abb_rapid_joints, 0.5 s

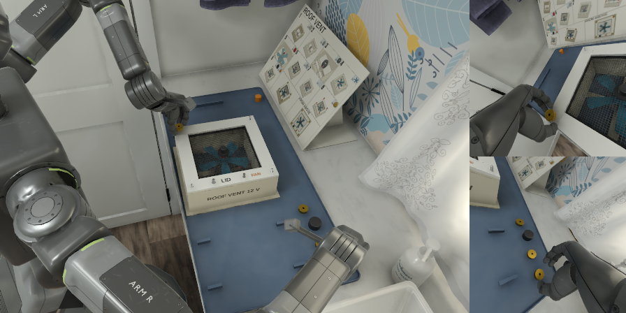R joints 98 80 -113 93 95 -37 -8, 470 -459 49, 0 0 -100, 95 30 0, 38, tips 15 20 124, 24 73 126, 7 73 125, -10 40 66, -21 39 59. L joints 117 14 -120 122 76 -85 141, 385 71 114, 0 0 -100, -83 -56 0, 30, tips 15 -24 125, 24 -69 125, 7 -69 125, -10 -40 66, -22 -39 59. Torso joints 347. Base. Camera 38 -630 822, 42 53 -74, 80 -61 2
T_ROB_R: MoveAbsJ [97.6,80.4,-112.9,92.8,95.3,-37.4,-8.3], vmax, fine, tool0;
T_ROB_R: g_MoveTo 37.7;
T_ROB_R: Set_thumb [14.8,20.4,124.2];
T_ROB_R: Set_index [23.7,73.2,125.8];
T_ROB_R: Set_middle [6.7,73.0,125.1];
T_ROB_R: Set_ring [-10.0,40.0,65.8];
T_ROB_R: Set_little [-21.4,39.2,59.5];
T_ROB_L: MoveAbsJ [117.5,14.2,-119.7,122.2,76.0,-85.3,140.5], vmax, fine, tool0;
T_ROB_L: g_MoveTo 30.1;
T_ROB_L: Set_thumb [14.8,-23.9,124.5];
T_ROB_L: Set_index [24.0,-69.4,125.4];
T_ROB_L: Set_middle [6.8,-68.7,125.3];
T_ROB_L: Set_ring [-9.7,-40.2,65.8];
T_ROB_L: Set_little [-21.6,-39.0,59.2];
Set_torso [347.1];
Set_base [0.0,0.0,0.0];

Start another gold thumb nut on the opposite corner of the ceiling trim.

T_ROB_R: MoveAbsJ [93.3,79.1,-113.8,91.1,96.1,-31.7,-9.5], vmax, fine, tool0;
T_ROB_R: g_MoveTo 37.5;
T_ROB_R: Set_thumb [14.6,20.2,124.2];
T_ROB_R: Set_index [24.3,73.4,125.3];
T_ROB_R: Set_middle [6.7,72.8,124.6];
T_ROB_R: Set_ring [-10.0,40.0,66.0];
T_ROB_R: Set_little [-21.2,39.3,59.6];
T_ROB_L: MoveAbsJ [117.5,14.1,-119.7,122.2,76.1,-85.2,140.4], vmax, fine, tool0;
T_ROB_L: g_MoveTo 30.5;
T_ROB_L: Set_thumb [14.7,-24.1,124.5];
T_ROB_L: Set_middle [6.9,-68.5,125.3];
T_ROB_L: Set_ring [-9.8,-40.3,65.9];
T_ROB_L: Set_little [-21.1,-39.3,59.1];
Set_base [0.0,0.1,0.0];
